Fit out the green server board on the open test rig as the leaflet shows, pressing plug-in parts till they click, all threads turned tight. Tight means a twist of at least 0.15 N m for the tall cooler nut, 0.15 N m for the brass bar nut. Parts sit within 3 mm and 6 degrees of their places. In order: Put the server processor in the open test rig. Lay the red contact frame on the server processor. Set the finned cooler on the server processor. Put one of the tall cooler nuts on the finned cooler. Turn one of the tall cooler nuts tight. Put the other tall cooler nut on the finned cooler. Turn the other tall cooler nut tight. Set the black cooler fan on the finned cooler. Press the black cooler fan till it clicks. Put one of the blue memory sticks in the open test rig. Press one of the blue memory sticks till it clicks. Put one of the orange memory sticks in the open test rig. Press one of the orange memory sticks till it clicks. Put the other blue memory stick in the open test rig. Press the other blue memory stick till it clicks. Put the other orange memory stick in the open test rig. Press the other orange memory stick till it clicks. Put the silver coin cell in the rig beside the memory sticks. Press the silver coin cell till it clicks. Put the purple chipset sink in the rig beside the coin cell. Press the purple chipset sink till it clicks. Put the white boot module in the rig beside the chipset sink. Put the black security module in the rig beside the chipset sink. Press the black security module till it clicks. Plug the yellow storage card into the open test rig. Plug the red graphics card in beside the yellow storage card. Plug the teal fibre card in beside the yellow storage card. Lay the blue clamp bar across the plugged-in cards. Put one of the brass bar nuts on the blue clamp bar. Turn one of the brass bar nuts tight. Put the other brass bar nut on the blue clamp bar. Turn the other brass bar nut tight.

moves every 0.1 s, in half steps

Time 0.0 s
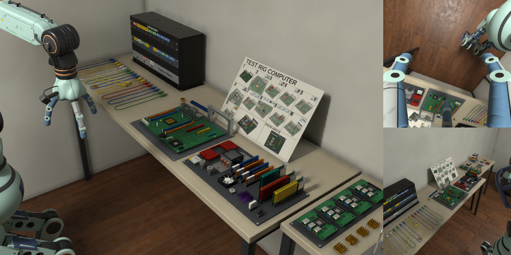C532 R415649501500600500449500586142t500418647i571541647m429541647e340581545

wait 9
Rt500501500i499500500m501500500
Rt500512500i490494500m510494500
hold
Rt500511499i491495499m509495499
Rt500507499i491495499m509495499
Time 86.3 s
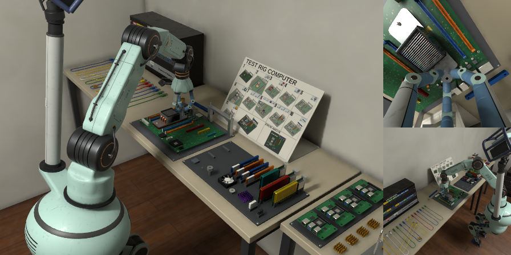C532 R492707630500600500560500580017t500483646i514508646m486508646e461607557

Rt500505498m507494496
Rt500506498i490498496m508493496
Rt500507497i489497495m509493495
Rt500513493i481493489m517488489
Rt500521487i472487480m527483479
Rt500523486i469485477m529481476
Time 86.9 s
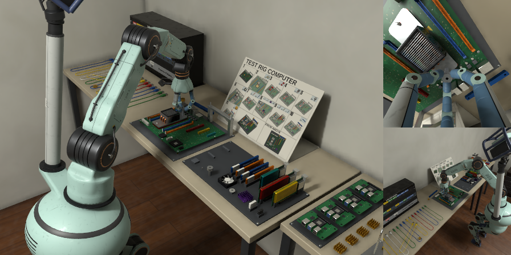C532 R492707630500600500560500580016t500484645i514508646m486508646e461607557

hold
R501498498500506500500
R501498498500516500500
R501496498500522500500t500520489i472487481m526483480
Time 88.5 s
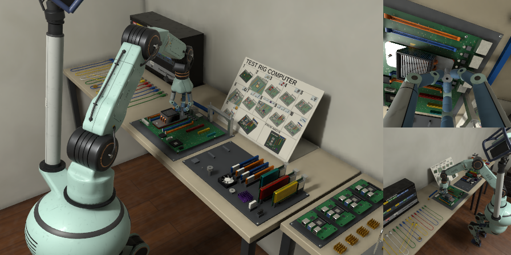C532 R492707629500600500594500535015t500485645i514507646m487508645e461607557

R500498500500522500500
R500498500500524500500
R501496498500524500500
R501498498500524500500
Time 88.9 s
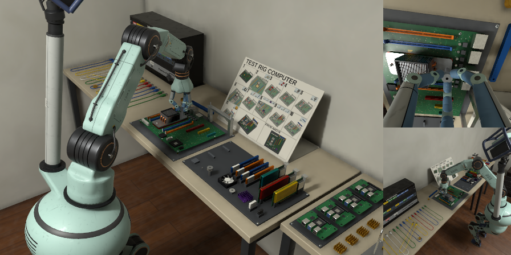C532 R492707629500600500598500518015t500485645i514507646m487508645e461607557

R500498500500524500500i468487477m527480477
R500496500500524500500
R500498500500522500500
R500498500500522500500
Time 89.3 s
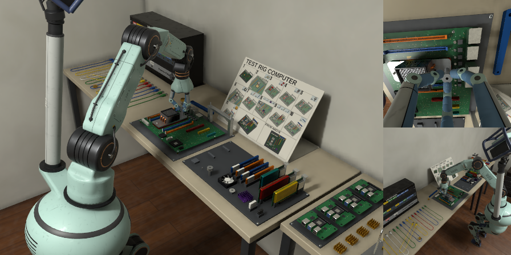C532 R492707630500600500600500501015t500484645i514507645m487508645e461607557

R500496500500524500500
R500498500500524500500
R500498500500524500500
R500496500500524500500
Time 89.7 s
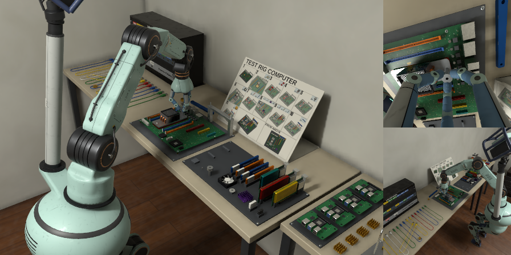C532 R492707630500600500599500484015t500484645i514507645m487508645e461607557

R500498500500524500500
R500498500500524500500
R500496500500524500500i468489477m527479477
R500498500500524500500
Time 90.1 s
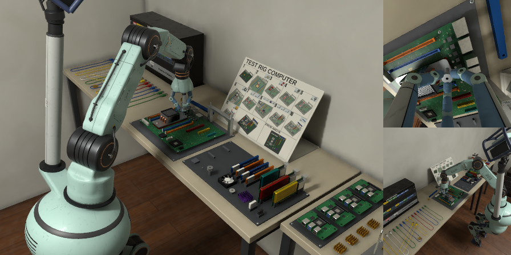C532 R492707630500600500594500467015t500484645i514507645m487508645e461607557

R500498500500524500500
R501496498500524500500
R500498500500524500500
R500498500500520500500
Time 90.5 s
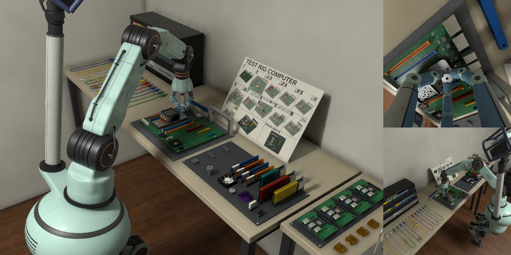C532 R492707630500600500587500451015t500485645i514507645m487509645e461607557

R500496500500514500500
R500498500500510500500
R500498500500508500500
R501496498500508500500
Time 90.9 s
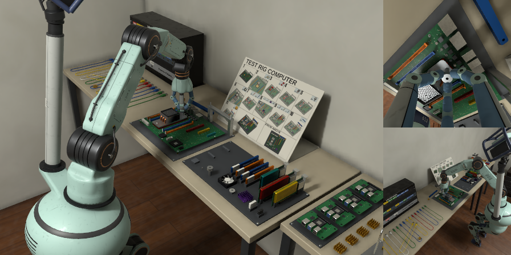C532 R492707630500600500584500445015t500485645i514507645m488509645e461607557

R500498500500510500500i467490477m526478477
R500498500500510500500
R500496500500508500500
R500498500500508500500
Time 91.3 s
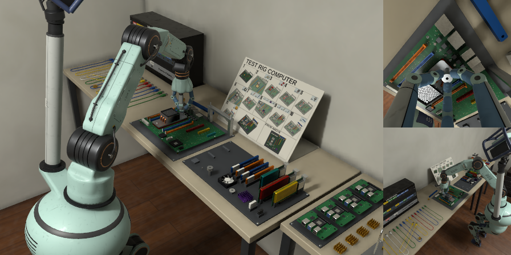C532 R492707630500600500580500440015t500484645i514507646m488509645e461607557

R501498498500510500500
R501496498500510500500
R500498500500510500500i466491477m525477477
R500498500500512500500
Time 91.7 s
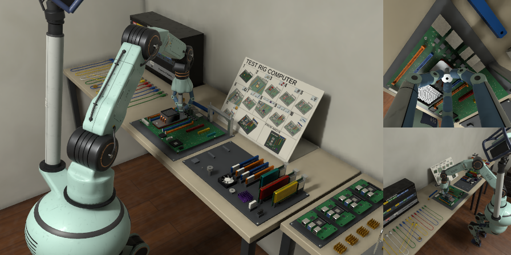C532 R492707630500600500576500435015t500485645i514507646m487509645e461607557

R500496500500518500500
R500498500500520500500
R501498498500514500500
R501496498500510500500
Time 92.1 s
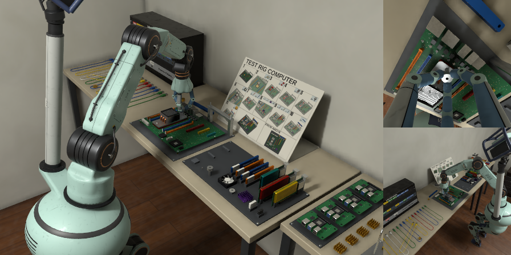C532 R492707630500600500569500428015t500484645i514507646m487508645e461607557

R500498500500510500500
R500498500500510500500
R500496500500510500500
R500498500500510500500
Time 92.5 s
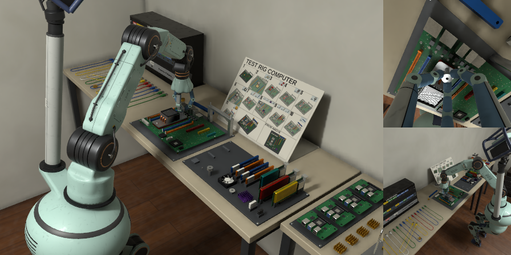C532 R492707630500600500564500423015t500484645i514507646m487508645e461607557

R500500500500498500500
hold
Rt501522487i466492476m525476476
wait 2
Rt500515492i477491486m519486487
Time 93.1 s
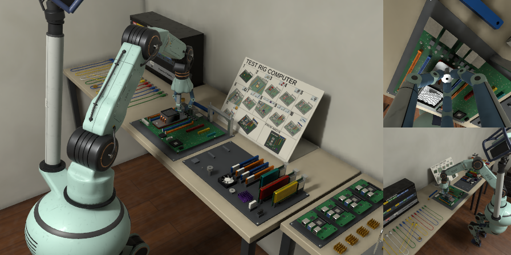C532 R492707630500600500565500424015t500484645i513508645m487508645e461607557

Rt500504499i494499498m505496498
Rt500498500i501501500m499501500
R500496500t500497500i502502500m497501500
R500480500t500495500i504504500m494502500
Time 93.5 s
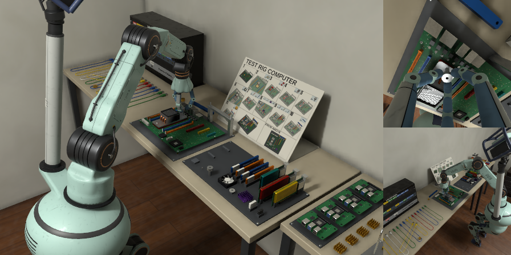C532 R492706630500600500565500424021t500481646i516509646m485510646e461607557

R502464494500498500500t500493500i505504500m493502500
R506464468500488500500t500495500
R515476437500476500500t500497501
R523486413500466500500
